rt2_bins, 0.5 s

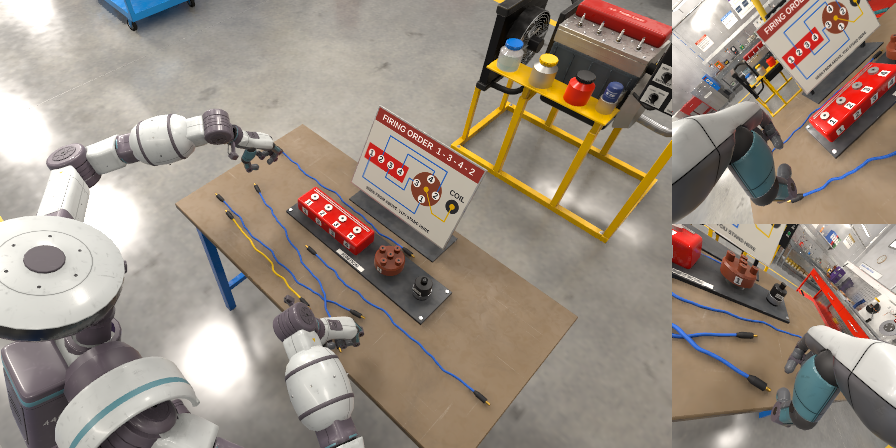R 566 -217 57, 0 -10 -100, 90 -43 4, 16, tips 24 31 133, 26 82 135, 8 54 92. L 758 400 202, 3 5 -100, -99 16 -2, 16, tips 24 -31 133, 26 -82 135, 9 -54 93. Base. Camera 173 -640 1369, 41 46 -79, 75 -66 0

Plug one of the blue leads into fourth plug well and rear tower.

0 128 129 119 128 128 128 224 128 129 128 128 130 128 128 128 129 133 178 49 131 126 117 222 128 128 128 128 125 128 128 128 129 128 128 128
